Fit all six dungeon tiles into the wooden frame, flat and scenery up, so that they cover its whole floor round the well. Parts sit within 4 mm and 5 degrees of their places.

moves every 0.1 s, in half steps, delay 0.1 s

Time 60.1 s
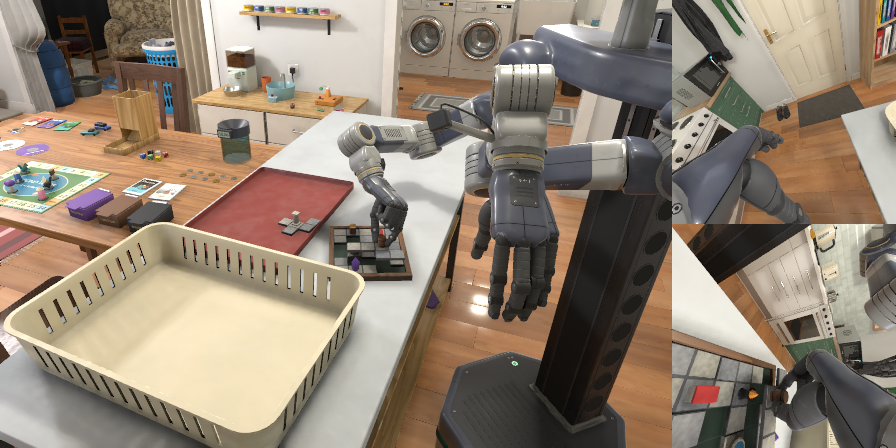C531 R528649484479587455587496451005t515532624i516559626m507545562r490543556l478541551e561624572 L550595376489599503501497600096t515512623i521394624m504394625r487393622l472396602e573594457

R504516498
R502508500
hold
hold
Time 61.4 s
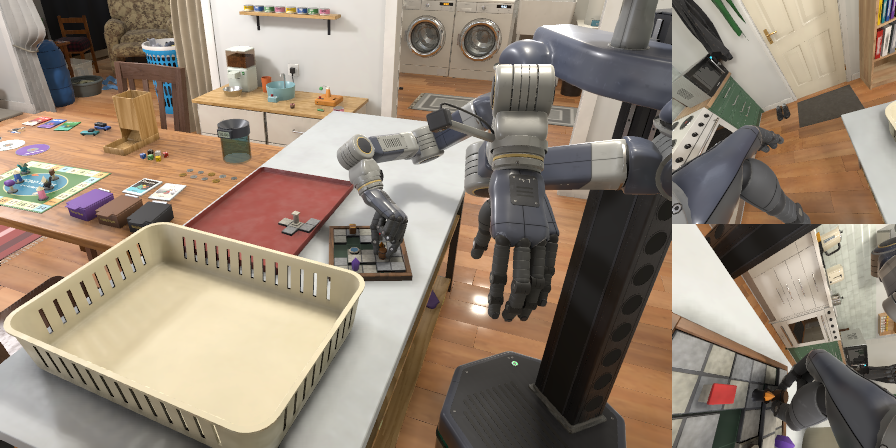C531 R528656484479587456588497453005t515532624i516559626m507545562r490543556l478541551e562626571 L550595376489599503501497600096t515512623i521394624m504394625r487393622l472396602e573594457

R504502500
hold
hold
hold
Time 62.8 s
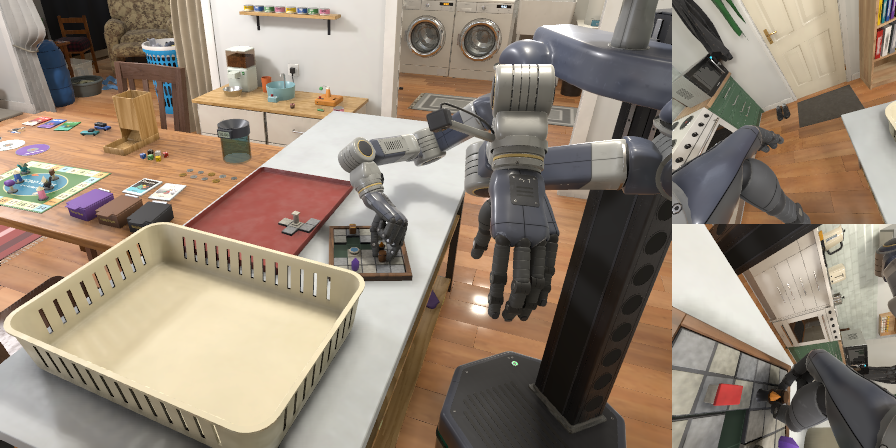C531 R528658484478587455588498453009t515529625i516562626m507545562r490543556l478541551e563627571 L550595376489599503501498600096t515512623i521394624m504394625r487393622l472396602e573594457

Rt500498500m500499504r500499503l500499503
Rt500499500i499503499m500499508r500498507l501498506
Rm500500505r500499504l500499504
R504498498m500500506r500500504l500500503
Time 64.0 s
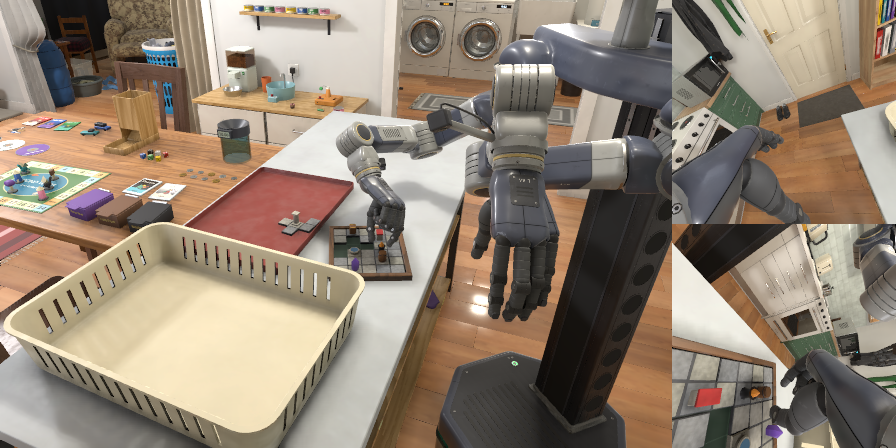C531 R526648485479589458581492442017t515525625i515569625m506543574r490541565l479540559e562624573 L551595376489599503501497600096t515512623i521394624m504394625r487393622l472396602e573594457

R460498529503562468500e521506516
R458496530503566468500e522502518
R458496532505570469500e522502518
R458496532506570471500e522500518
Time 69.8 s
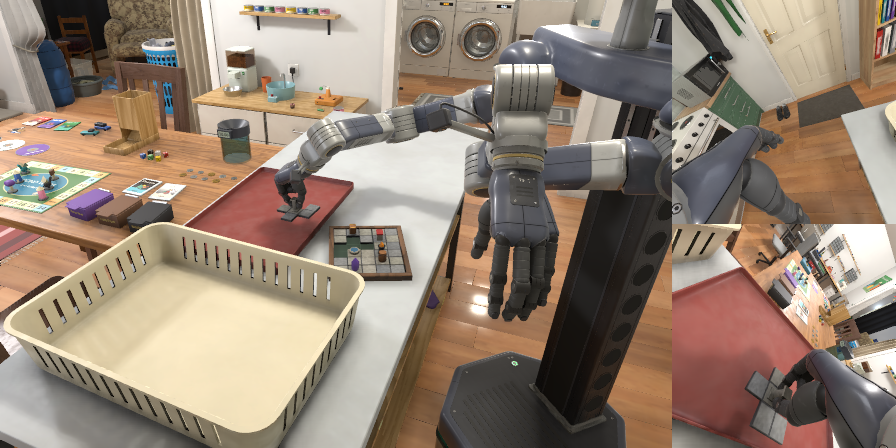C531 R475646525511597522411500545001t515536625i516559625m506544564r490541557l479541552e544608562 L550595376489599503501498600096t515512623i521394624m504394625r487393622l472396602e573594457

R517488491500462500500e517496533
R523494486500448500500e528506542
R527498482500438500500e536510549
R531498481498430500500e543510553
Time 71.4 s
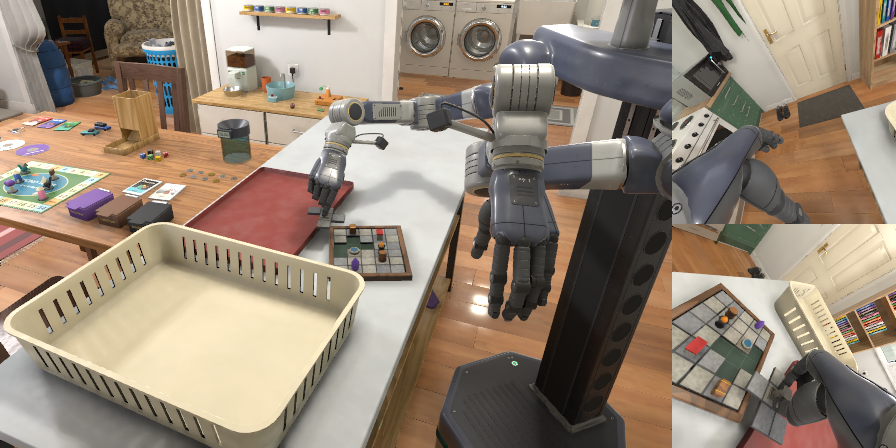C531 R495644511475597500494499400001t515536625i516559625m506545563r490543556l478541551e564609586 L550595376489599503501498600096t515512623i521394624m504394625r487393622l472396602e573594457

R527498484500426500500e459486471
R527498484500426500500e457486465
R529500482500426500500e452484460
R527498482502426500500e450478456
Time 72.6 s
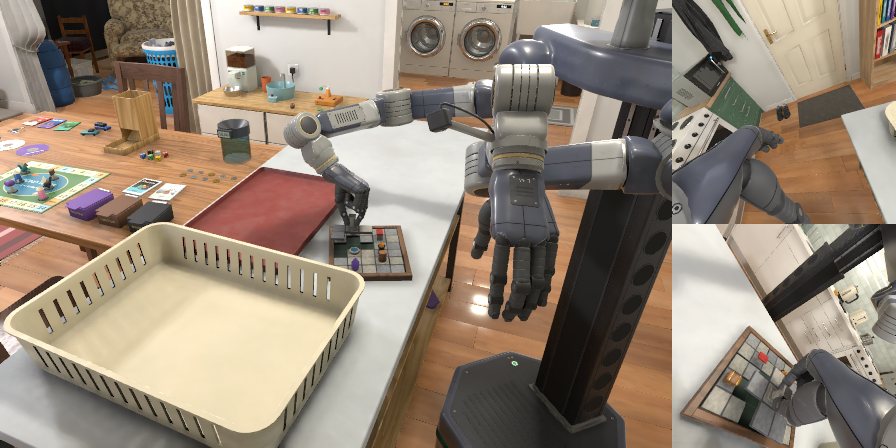C531 R511645499500597475600499494001t515536625i516559625m506545563r490543556l478541551e540596561 L550595376489599503501498600096t515512623i521394624m504394625r487393622l472396602e573593457

R506534498502490502500e495496488
R504528500
R502520500500500500500
R502510500
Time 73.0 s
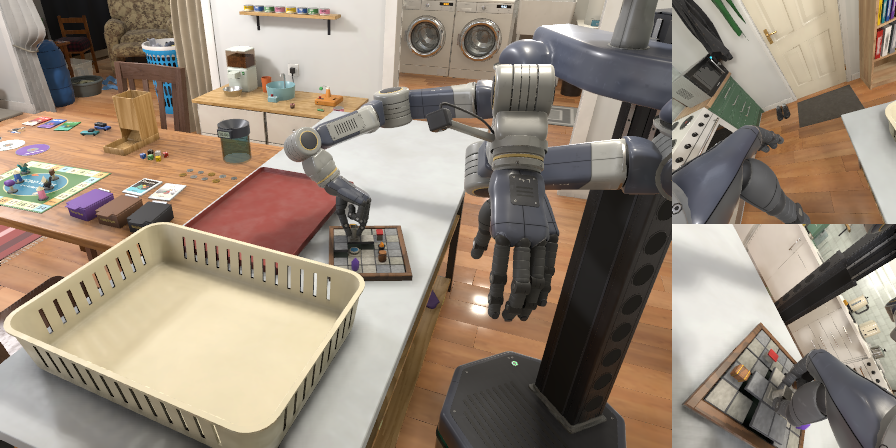C531 R511652499501597476600499501001t515536625i516559625m506545563r490543556l478541551e538595558 L550595376489599503501498600096t515512623i521394624m504394625r487393622l472396602e573594457

hold
hold
R502500498
R502502498500502500500
R504504498
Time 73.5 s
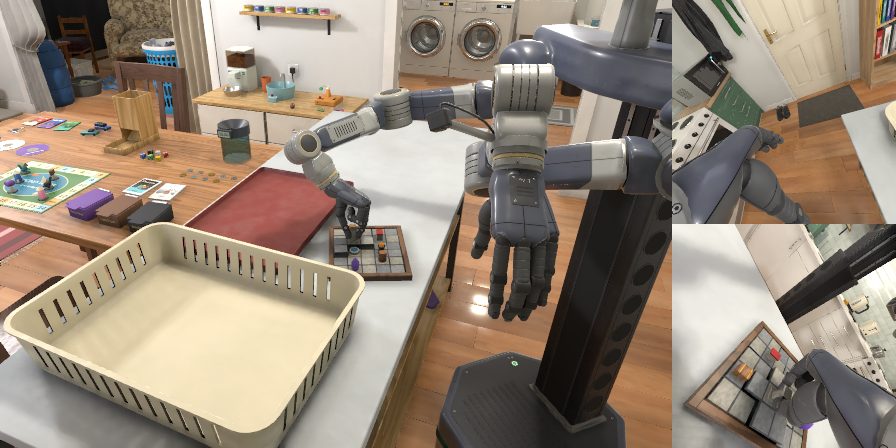C531 R511653499501597476600499501001t515536625i516559625m506545563r490543556l478541551e538596558 L550595376489599503501498600096t515512623i521394624m504394625r487393622l472396602e573594457

R504504500500504500500
R504506500
R502506500
R502506500
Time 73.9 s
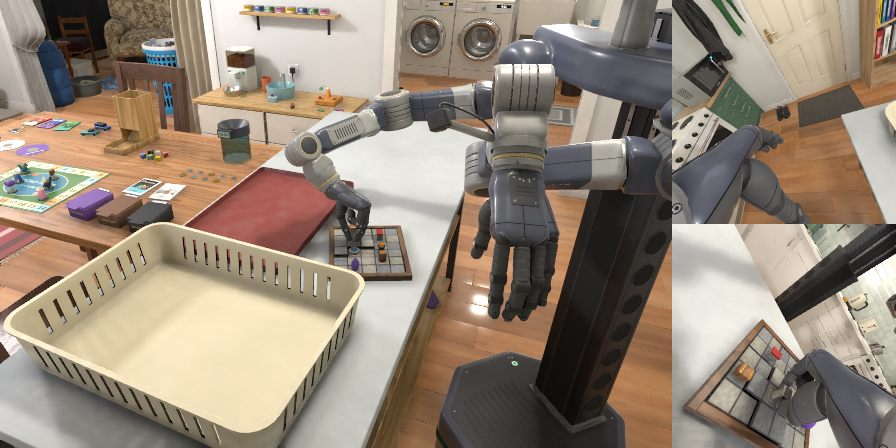C531 R511655499501597476600499499001t515536625i516559625m506545563r490543556l478541551e539597558 L550595376489599503501498600096t515512623i521394624m504394625r487393622l472396602e573594457

R502504498
R504502498
Rt503515495
hold
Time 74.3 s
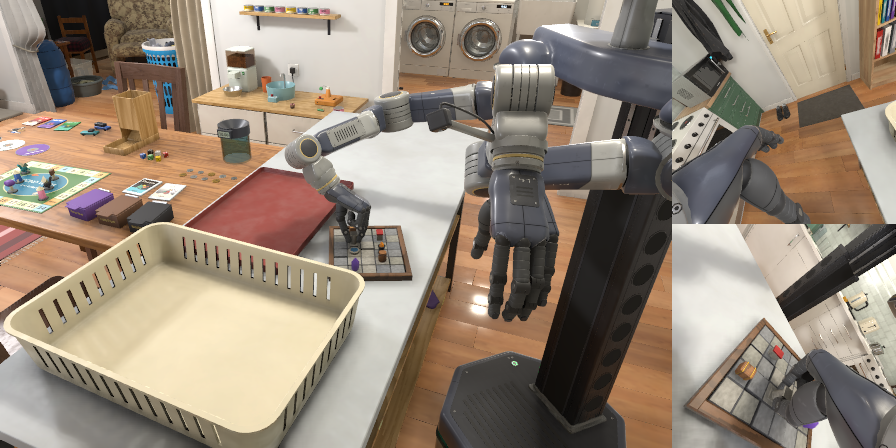C531 R511656498501597476600499499001t515536625i516559625m506545563r490543556l478541551e539598558 L550595376489599503501497600096t515512623i521394624m504394625r487393622l472396602e573594457

R502498500
hold
R502500500
R502500500498500500500
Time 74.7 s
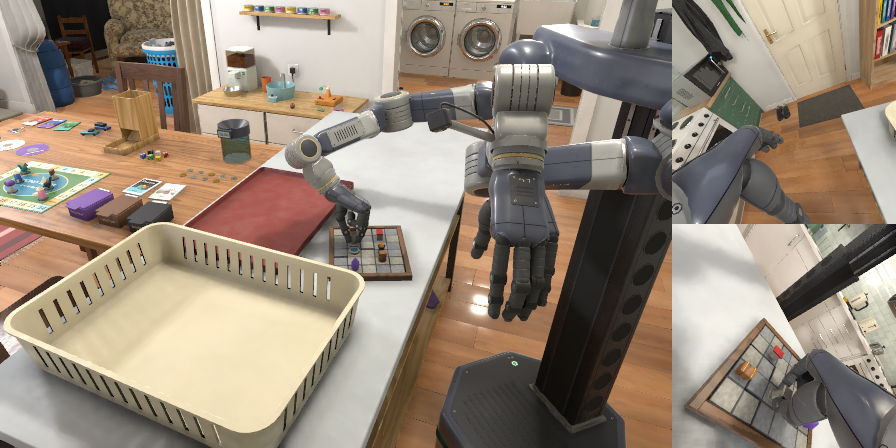C531 R511656498501597476600499499001t516536625i516559625m506545563r490543556l478541551e539598558 L550595376489599503501498600096t515512623i521394624m504394625r487393622l472396602e573594457

R502502500
R502502500498500500500t502511496i501489496
Rt500504499i500496499
Rt500499500i500501500
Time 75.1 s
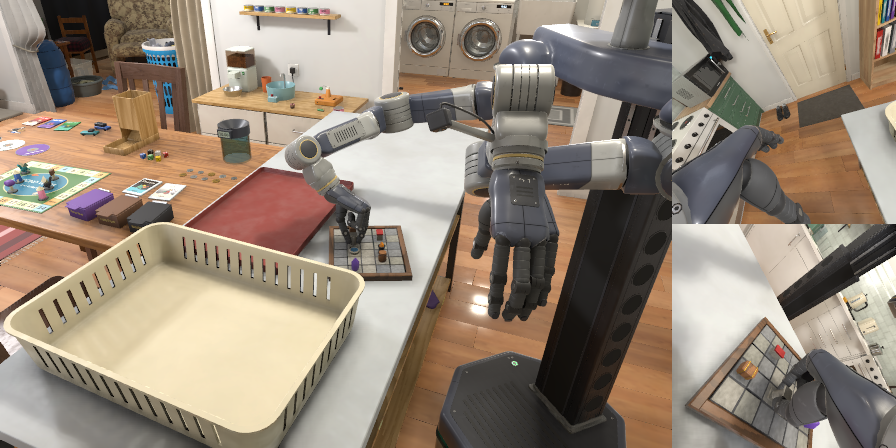C531 R511657499501597474600499499001t516536625i516559625m506545563r490543556l478541551e539599558 L550595376489599503501498600096t515512623i521394624m504394625r487393622l472396602e573594457

Rt500498500i500502500
Rt500497500i500503500
Rt501496500i500504500
Rt500494500i500506500m500498503r500498504l500500503
Ri500503500m500499507r500499504l500499503
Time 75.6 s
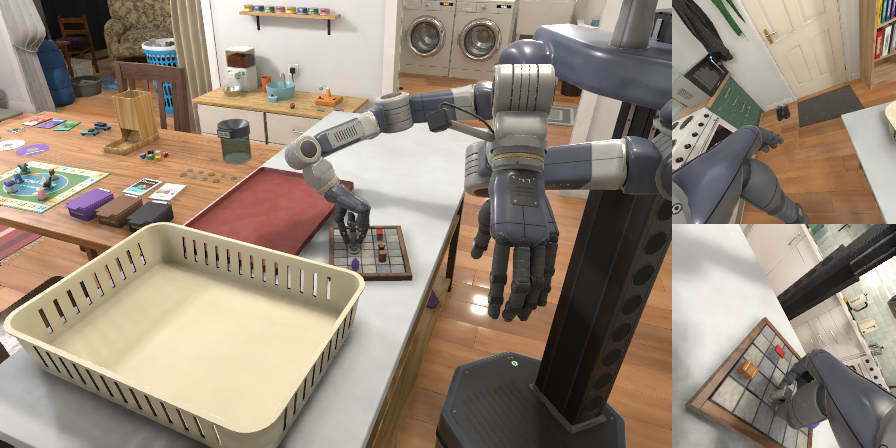C531 R511657499501597474600499499008t516531625i516563626m506545563r490543556l478541551e539599558 L550595376489599503501497600096t515512623i521394624m504394625r487393622l472396602e573594457

Ri499501500m500499505r500498507l501498506
Rm500500503l500499503
Rm500500502r500500504l501498503
R502496500r500500502l501499503
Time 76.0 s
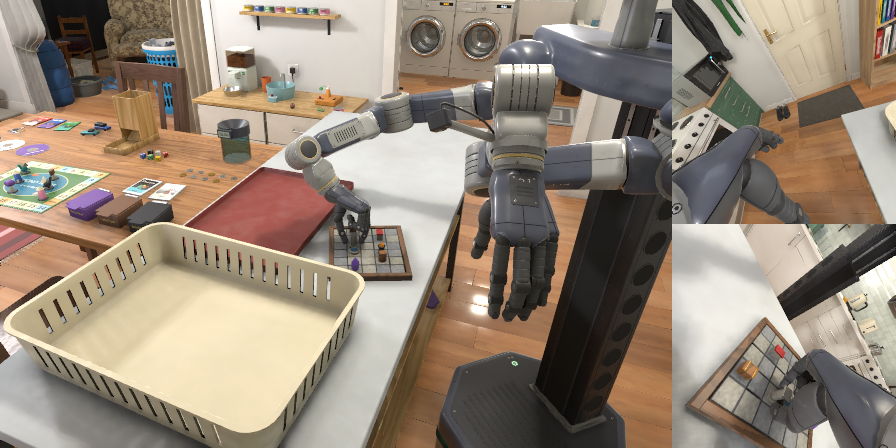C531 R511657499501597474600499499012t516528625i515566626m506543568r490541563l478540556e539599558 L550595376489599503501498600096t515512623i521394624m504394625r487393622l472396602e573594457

R502490500m500500502r500500502
R502476500m500500502l500500502
R504462500t500497500i500503500m500500502r500500502
R504450498t500488500i500511500m500500502e496474504
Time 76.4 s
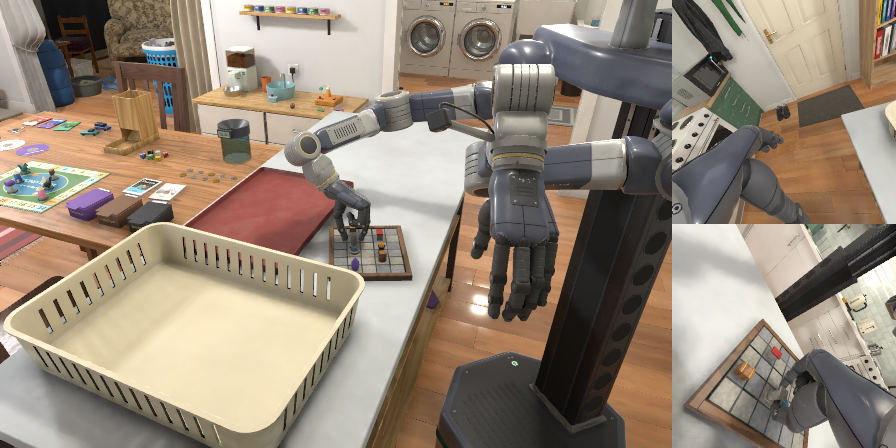C531 R511654499501597474600499499012t516528625i515566626m506543571r490541565l479539559e539598559 L550595376489599503501498600096t515512623i521394624m504394625r487393622l472396602e573594457

R504442500t500485500i500515500m500500502e496472504
R510438503m500500502e499466510
R521438506m500501502e504452522
R535438509e508450529
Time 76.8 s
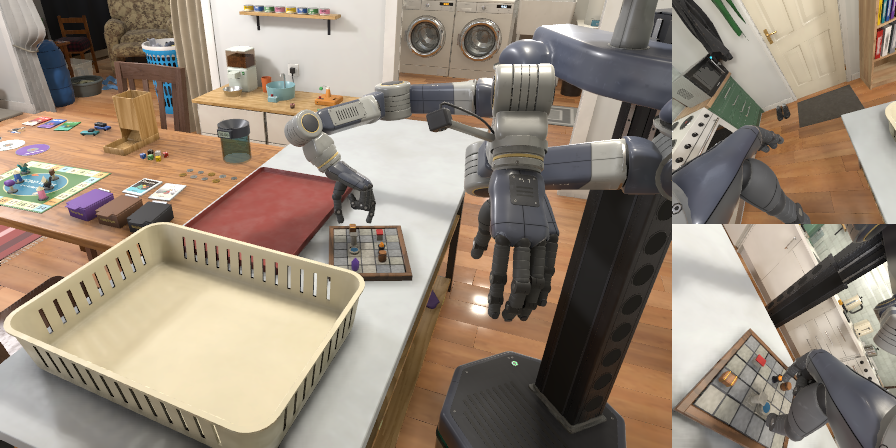C531 R513641499501597474600499499033t515513625i515580626m506543573r490541566l479539559e538592561 L550595376489599503501497600096t515512623i521394624m504394625r487393622l472396602e573593457

R545440514e515448537
R551450516498500500500e519458541
R551460516e523472538
R550474516
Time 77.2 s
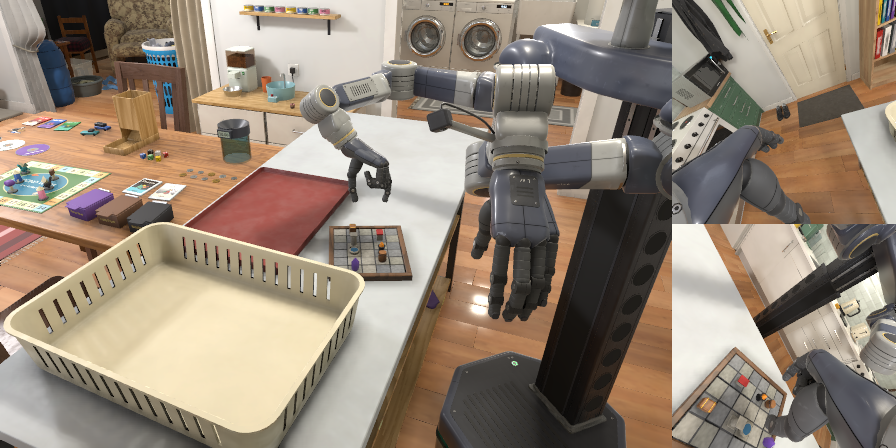C531 R522629502500596474600500499035t515512625i515581626m506544574r490541566l479539559e542581569 L551595376489599503501497600096t515512623i521394624m504394625r487393622l472396602e573594457

R543486514
R531496509
R518498502
R508498499
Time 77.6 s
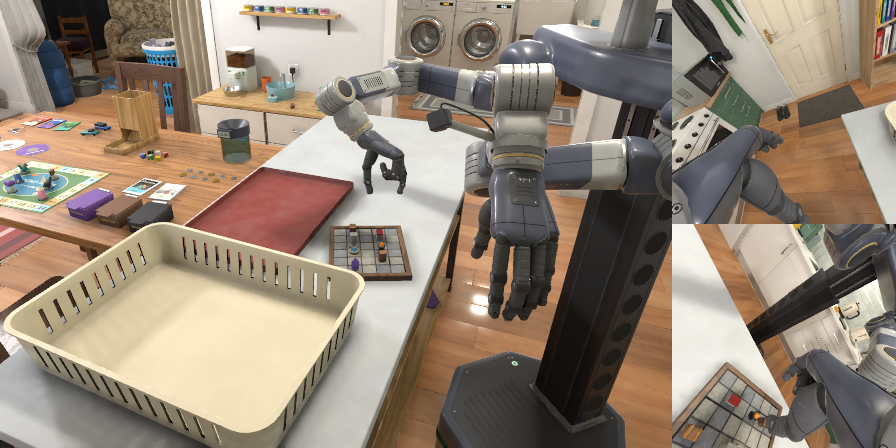C531 R530627505500596473600500499035t515512625i515581626m506544574r490541566l479539559e546580576 L551595376489599503501498600096t515512623i521394624m504394625r487393622l472396602e573594457

hold
hold
hold
hold
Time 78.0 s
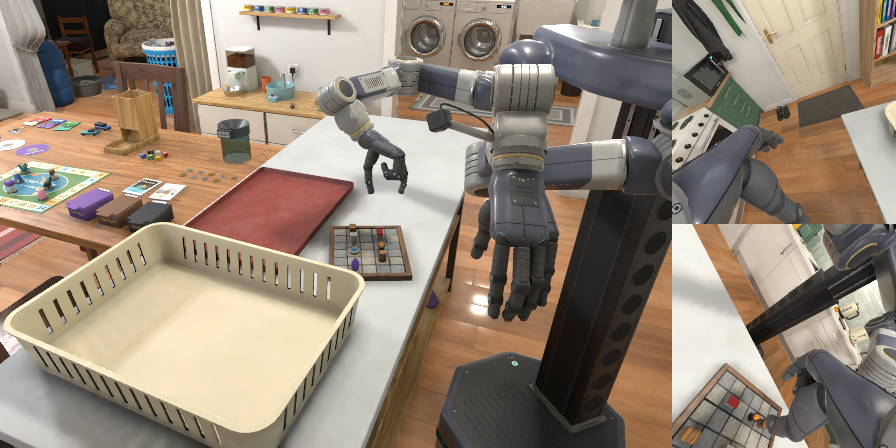C531 R530627505501596473600499499035t515512625i515581626m506544574r490541566l479539559e546580576 L550595376489599503501498600096t515512623i521394624m504394625r487393622l472396602e573594457

hold
hold
hold
hold
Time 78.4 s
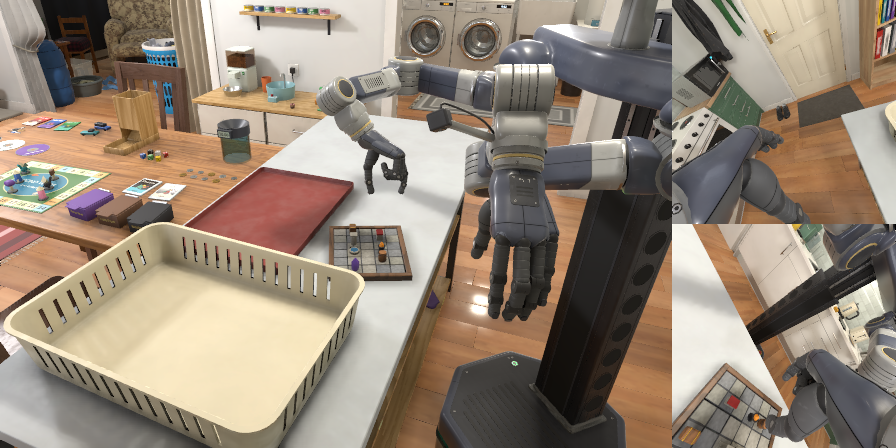C531 R530627505501596473600499499035t515512625i515581626m506544574r490541566l479539559e546580576 L550595376489599503501498600096t515512623i521394624m504394625r487393622l472396602e573594457

done
